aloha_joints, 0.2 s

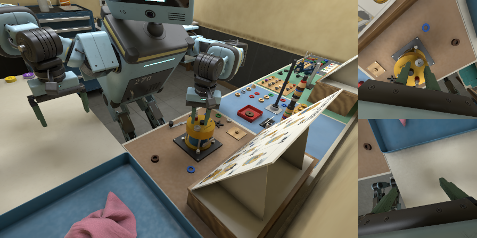R joints 68 128 -22 131 124 -82 20, 295 -440 210, 0 0 -100, 0 -100 0, 110. L joints 132 0 -84 75 -84 98 -152, 512 -69 149, 0 0 -100, -74 -67 0, 35. Torso joints 290. Base. Camera 862 -513 577, -57 55 -61, 66 75 6
[2.303, -0.005, -1.461, 1.316, -1.466, 1.709, -2.646, 0.32, 1.188, 2.232, -0.385, 2.283, 2.172, -1.437, 0.352, 1.00, 0.290, 0.000, 0.000, 0.000]

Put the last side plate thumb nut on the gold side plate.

[2.328, 0.110, -1.473, 1.438, -1.427, 1.704, -2.369, 0.32, 1.187, 2.234, -0.383, 2.283, 2.175, -1.437, 0.351, 1.00, 0.289, 0.000, 0.000, 0.000]
